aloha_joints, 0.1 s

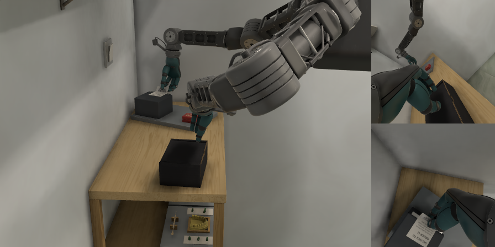R joints 50 31 -24 43 46 -88 96, 654 -418 970, 19 69 -70, -17 -68 -71, 0, tips 15 38 125, 22 52 126, 4 52 126, -12 52 122. L joints 53 70 -88 130 70 -25 -32, 362 121 998, 25 -15 -96, -9 98 -18, 25, tips 15 -27 124, 21 -67 125, 4 -67 125, -12 -68 122. Torso joints 495. Base. Camera 86 1262 1473, 25 -90 -35, -96 -27 -1
[0.922, 1.226, -1.538, 2.268, 1.215, -0.436, -0.558, 0.27, 0.015, -0.027, 0.124, 0.021, -0.067, 0.125, 0.004, -0.067, 0.125, -0.012, -0.068, 0.122, 0.873, 0.548, -0.411, 0.758, 0.804, -1.536, 1.673, 0.00, 0.015, 0.038, 0.125, 0.022, 0.052, 0.126, 0.004, 0.052, 0.126, -0.012, 0.052, 0.122, 0.495, 0.000, 0.000, 0.000]

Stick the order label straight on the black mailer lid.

[0.922, 1.226, -1.538, 2.268, 1.215, -0.436, -0.558, 0.27, 0.015, -0.026, 0.125, 0.021, -0.067, 0.125, 0.004, -0.067, 0.125, -0.012, -0.068, 0.122, 0.875, 0.550, -0.410, 0.757, 0.805, -1.537, 1.671, 0.00, 0.015, 0.041, 0.124, 0.021, 0.048, 0.125, 0.004, 0.051, 0.126, -0.012, 0.046, 0.122, 0.495, 0.000, 0.000, 0.000]
